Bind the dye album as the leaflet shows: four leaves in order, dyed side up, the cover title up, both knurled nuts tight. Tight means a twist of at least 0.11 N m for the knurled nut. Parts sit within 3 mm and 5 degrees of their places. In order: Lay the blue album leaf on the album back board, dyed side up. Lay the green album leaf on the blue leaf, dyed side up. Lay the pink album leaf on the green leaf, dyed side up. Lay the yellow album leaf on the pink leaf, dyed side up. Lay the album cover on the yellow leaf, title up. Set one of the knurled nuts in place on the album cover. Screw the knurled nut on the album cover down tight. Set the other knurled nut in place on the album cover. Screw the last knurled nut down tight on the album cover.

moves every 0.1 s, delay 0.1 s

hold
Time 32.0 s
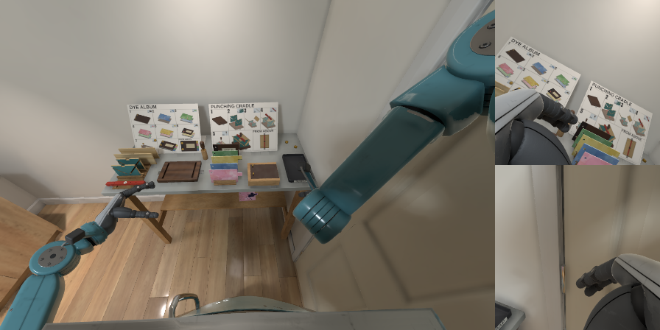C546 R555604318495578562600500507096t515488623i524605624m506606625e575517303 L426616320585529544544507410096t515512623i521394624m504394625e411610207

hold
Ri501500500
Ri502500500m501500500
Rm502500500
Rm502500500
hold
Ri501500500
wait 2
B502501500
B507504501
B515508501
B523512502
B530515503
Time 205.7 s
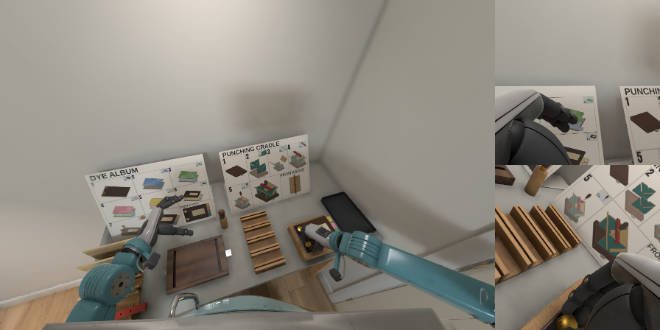C546 R557665304500600500454500589013t514532624i524560626m506561625e622588241 L450626312558563551542530415096t515512623i521394624m504394625e426610195

R499500500500558499500
R499501499500558499500
R499501499500554499500t505512496
R499501499500547499500e439529496
R498501499499539499500
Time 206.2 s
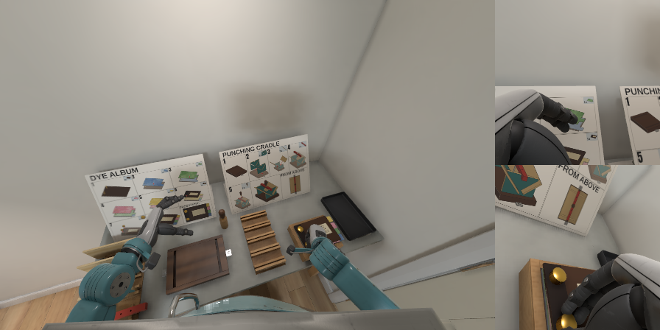C546 R558665304499600501550500587013t515533624i524560626m506561625e594612224 L450626312558563551542530415096t515512623i521394624m504394625e427610195

R498501499499532499500
R498500499499520500500t503510497m500497498
R499500499499508500500t502508498i499494498
hold
Rt502509498i498493498m499495498
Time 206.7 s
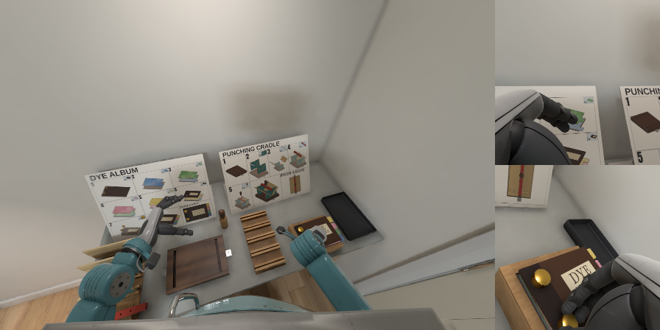C546 R557665304500600500579500561013t516533624i525560626m507563625e576618226 L450626312558563551542530415096t515512623i521394624m504394625e426610195

Rt502508498i498494498
Rt501503499i499498499m500498499
R500500499500499500500t500499500i501500500m501500500
R500500499500496500500t500499500i500501500m501501500
R499500499500492500500t500498500i500502500m500502500
R500500500500483500500t500497500i500502500m500502500
R500501500500473500500t500495500i500505500m500504500e536489497
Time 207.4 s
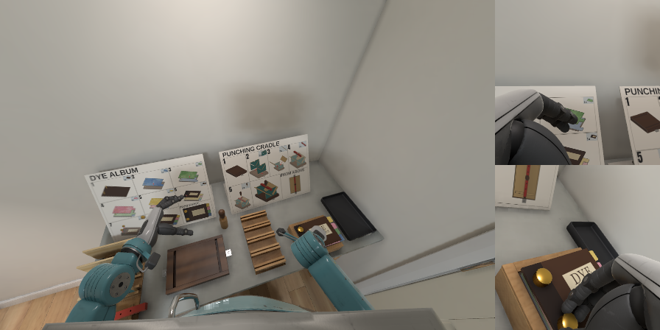C546 R557665304500600500575500566017t515531624i525562626m507565625e578617225 L450626312558563551542530415096t515512623i521394624m504394625e427610195

R501500500500461500500i499507499m500505500
R501500500500450500500t500497500i499505499m500503500
R500500500500444501500m499500500e569460515
R500500500499443501500m500499500
R500499501499443501500m500499500
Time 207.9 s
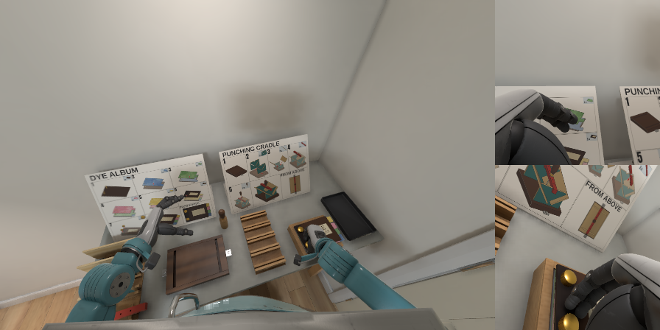C546 R557665304501600500509500600027t515527624i524568625m507569625e605605227 L450626312558563551542530415096t515512623i521394624m504394625e426610195

R500499501499443501500
R502499501500451501500i500499500
R503499501500461502500
R502499501499465501500
R501499502500467501500
